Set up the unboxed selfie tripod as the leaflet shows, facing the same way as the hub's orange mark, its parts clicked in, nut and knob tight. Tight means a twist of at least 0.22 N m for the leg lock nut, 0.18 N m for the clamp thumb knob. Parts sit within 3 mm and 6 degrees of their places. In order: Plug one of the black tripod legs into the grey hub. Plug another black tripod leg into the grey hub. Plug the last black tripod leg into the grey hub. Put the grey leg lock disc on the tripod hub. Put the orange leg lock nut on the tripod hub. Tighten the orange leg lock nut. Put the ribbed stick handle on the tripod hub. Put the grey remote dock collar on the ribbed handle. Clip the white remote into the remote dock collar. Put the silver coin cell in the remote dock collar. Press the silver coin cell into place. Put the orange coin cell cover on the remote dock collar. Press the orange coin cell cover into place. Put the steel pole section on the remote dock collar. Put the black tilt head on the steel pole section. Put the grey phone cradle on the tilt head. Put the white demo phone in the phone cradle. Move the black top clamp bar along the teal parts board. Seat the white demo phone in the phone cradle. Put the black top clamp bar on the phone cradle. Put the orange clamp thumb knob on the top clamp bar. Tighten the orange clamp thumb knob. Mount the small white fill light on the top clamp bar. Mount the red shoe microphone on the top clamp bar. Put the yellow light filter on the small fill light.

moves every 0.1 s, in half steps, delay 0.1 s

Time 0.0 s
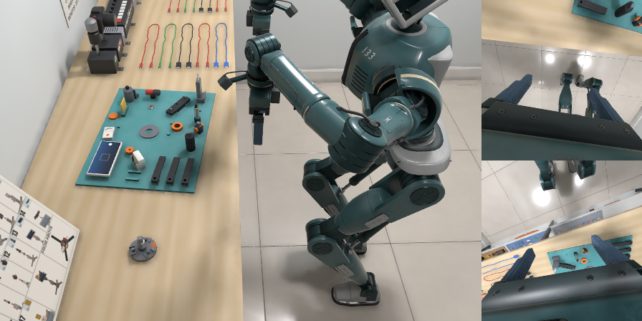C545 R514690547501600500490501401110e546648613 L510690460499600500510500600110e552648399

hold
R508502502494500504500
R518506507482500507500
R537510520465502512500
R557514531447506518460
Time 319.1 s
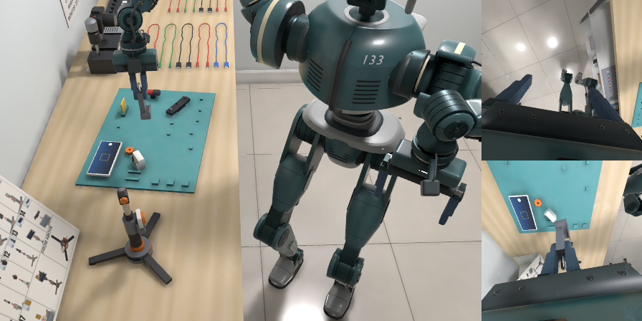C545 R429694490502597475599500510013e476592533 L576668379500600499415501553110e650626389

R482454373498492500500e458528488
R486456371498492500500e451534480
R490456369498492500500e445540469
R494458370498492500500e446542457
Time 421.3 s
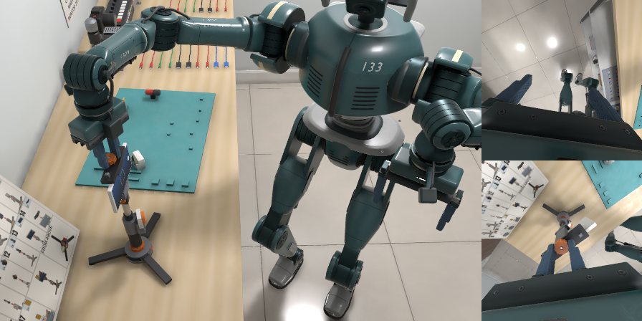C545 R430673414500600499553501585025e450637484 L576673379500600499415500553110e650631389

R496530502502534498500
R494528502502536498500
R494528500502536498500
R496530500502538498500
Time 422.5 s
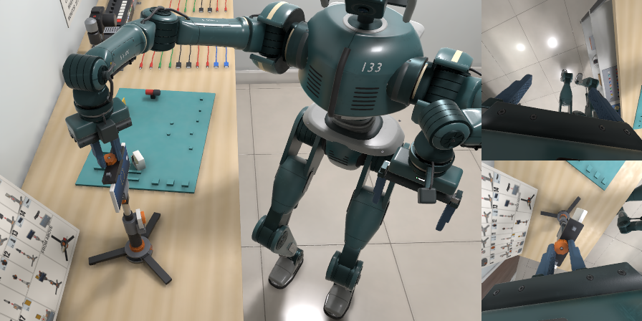C545 R430673414500600499579501561025e451637484 L576673379500600499415500553110e650631389

R498504500500480500500
R498504498500476500500
R498504498500474500500
R500504498500472502500
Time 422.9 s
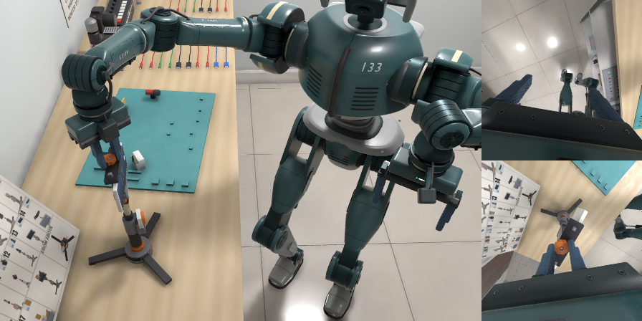C545 R429673414501600499570500571025e451637484 L576673379500600499415500553110e650631389

R500504498500474502500
R498504500500484500500
hold
hold
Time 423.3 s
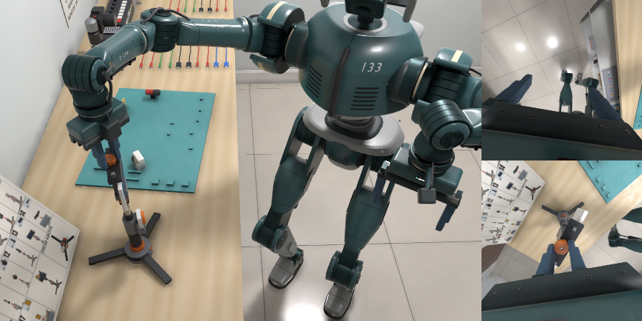C545 R430673414501600499560500580025e451637483 L576673379500600499415500553110e650631389

hold
R498504500500498502514
hold
R500502500500500500500
hold
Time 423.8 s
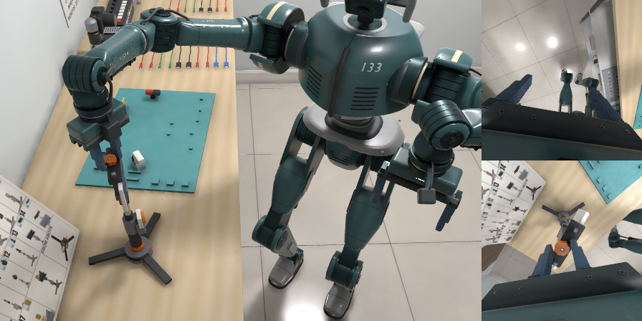C545 R429674414500600499559501581038e451638484 L576673379500600499415500553110e650631389

R500494500
R498486500
R492480508500496500500
R483482519500490498500
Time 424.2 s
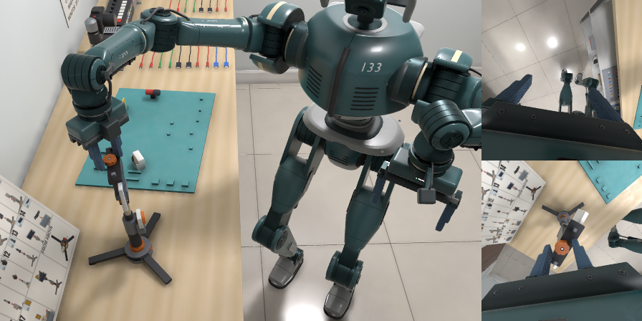C545 R429673414501600499559501581039e451637483 L576673379500600499415500553110e650631389

R464498540502482496521
R445522566504472496500
R434546583504464494500
R436562593504458492500
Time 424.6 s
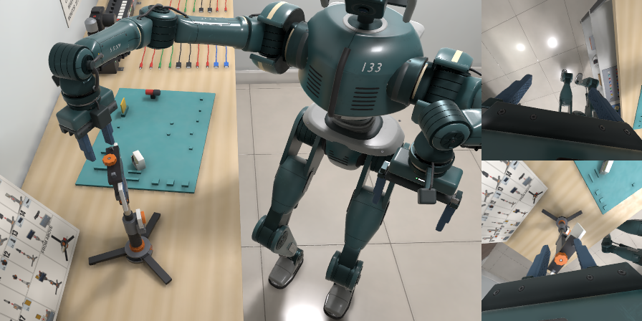C545 R422672422503600500548498588052e449638488 L576673379500600499415500553110e650631389

R446572598502458490500
R453578600502456490500
R465582601502456490500
R477586599502456490500
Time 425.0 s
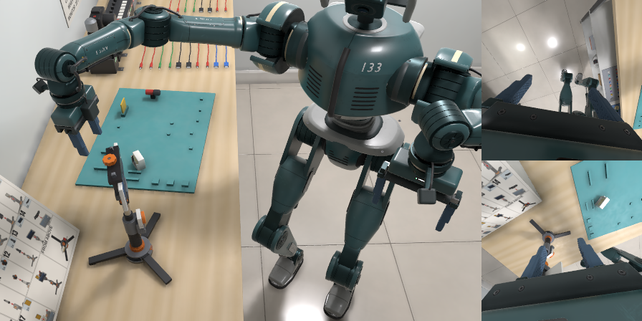C545 R410687443509600504518494598060e443646503 L576673379500600499415500553110e650631389

R490592598500458490500
R500594596500460490500
R510596595500460490500
R520596593498460490500
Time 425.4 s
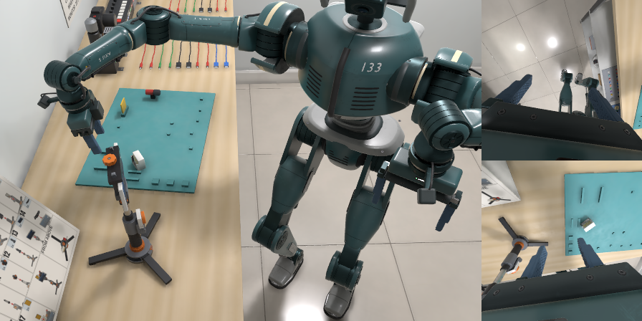C545 R407706464515599508487494599060e442655521 L576673379500600499415500553110e650631389

R528596589498464490500
R534596584499466488500
R537592574498470490500
R533584560498476492500
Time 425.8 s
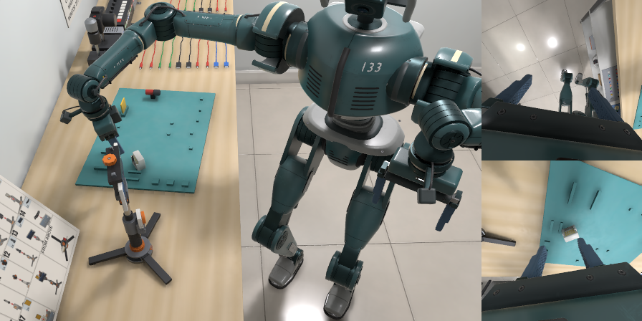C545 R413727483519597512460497591060e444660536 L576673379500600499415500553110e650631389

R522562539498484494500
R513540521500490496500
R504520508
hold
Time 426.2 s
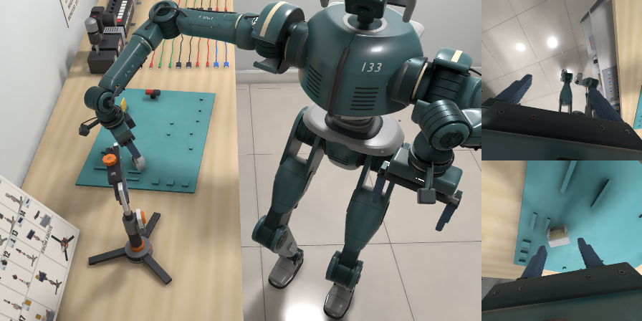C545 R418741492522596514448500585060e446662542 L576673379500600499415500553110e650631389

R500502500
hold
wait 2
R506506498
R512514499498502500500
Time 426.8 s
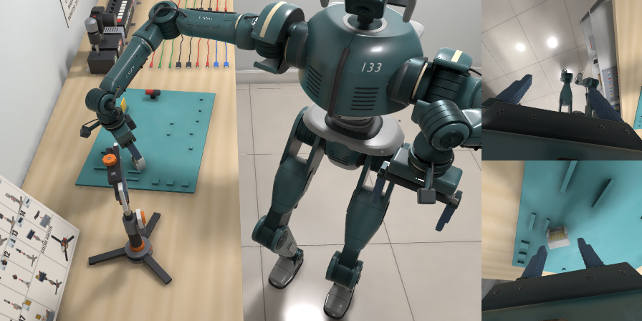C545 R418742492522596514447499585060e446662541 L576673379500600499415500553110e650631389

R514524499
R512528499
R508524498
R502516500
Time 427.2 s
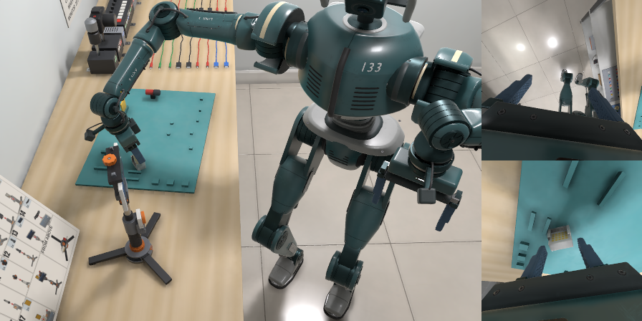C545 R421747492522597513448500586060e446663541 L576673379500600499415500553110e650631389

hold
hold
R500500500
R500500500500500500460
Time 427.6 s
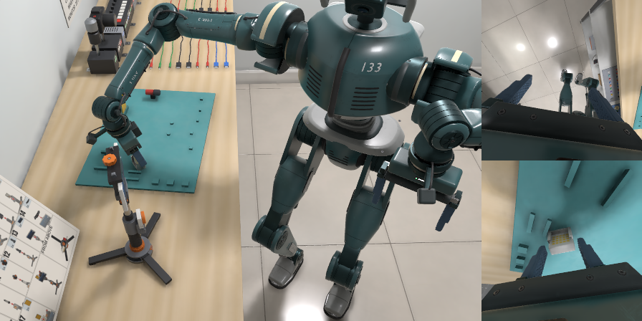C545 R421749492522597513448500585060e446663541 L576673379500600499415500553110e650631389

R500500500500500500460
R500500500500500500460
R500500500500500500460
R500500500500500500490
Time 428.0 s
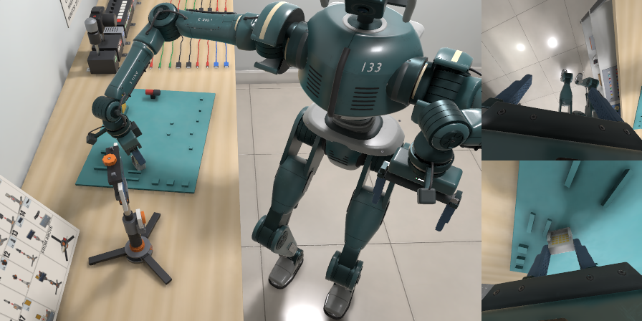C545 R421749492522597513448500585045e446663541 L576673379500600499415500553110e650631389

R500500500500500500490
R500500500500500500490
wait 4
R500490500
R500476498
R494456492498496500500
R487440481496488500500
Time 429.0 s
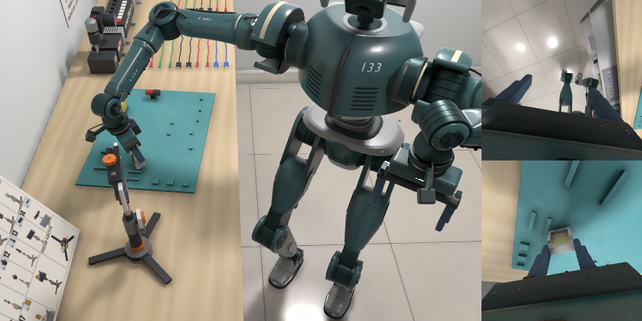C545 R421745492522597513448500585045e446663542 L576673379500600499415500553110e650631389

R474426459494476500500e489486477
R463416438492464500500e482482457
R455410424490452502500e479482439
R452408418488446501500e483480429
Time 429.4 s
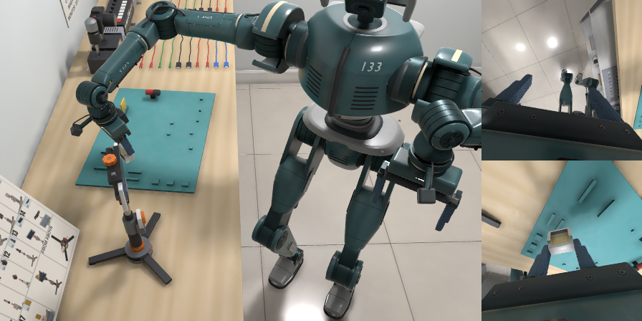C545 R413726479519597512428506569045e444659534 L576673379500600499415501553110e650631389

R454406412488442501500
R458404410486440501500
R464406410488438503500
R468406408488434503500
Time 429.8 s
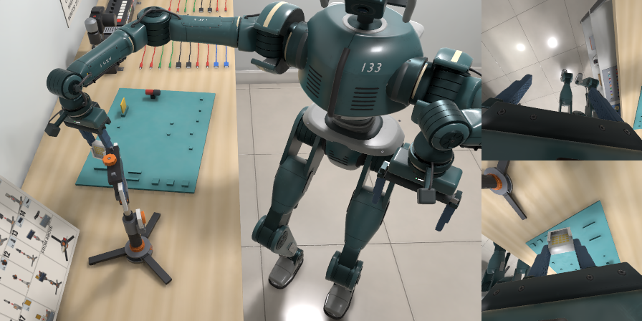C545 R404706461514599509405510530045e441654515 L576673379500600499415501553110e650631389

R476408409490430506500
R482410411490428506500
R490416415490430506500
R498420418492428506500
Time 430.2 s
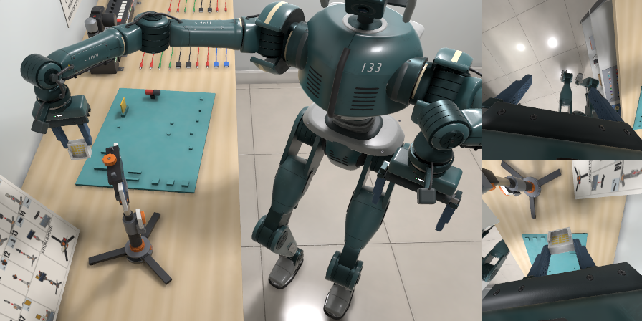C545 R400689444508599507401509485045e443648499 L576673379500600499415501553110e650631389

R508424420494426508500
R517430425496426508500
R525436431496426508500
R533442435498426508500
